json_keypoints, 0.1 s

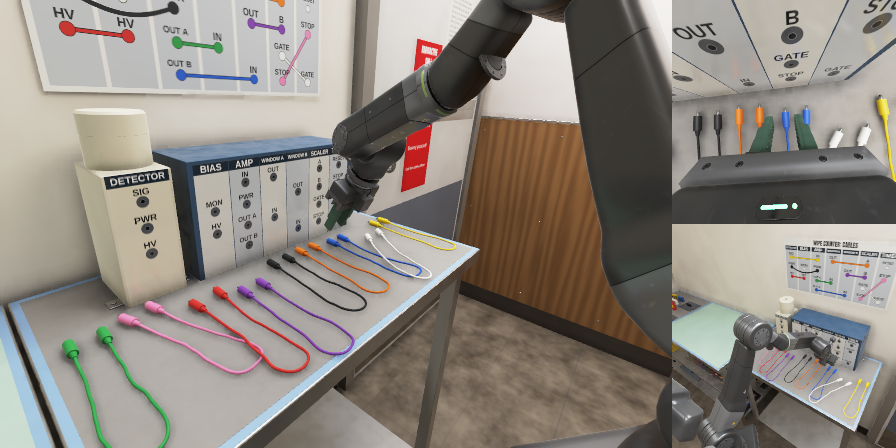R 309 -597 63, 30 -40 -87, -81 -59 0, 29. Base. Camera 450 134 345, -18 -92 -36, -98 18 3
{"arm": {"points": [273.4, -549.5, 167.2, 328.8, -582.8, 63.1, 288.8, -612.0, 62.9]}, "base": [0.0, 0.0, 0.000]}

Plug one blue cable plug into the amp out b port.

{"arm": {"points": [273.1, -551.1, 164.4, 328.5, -584.5, 60.3, 288.5, -613.7, 60.2]}}
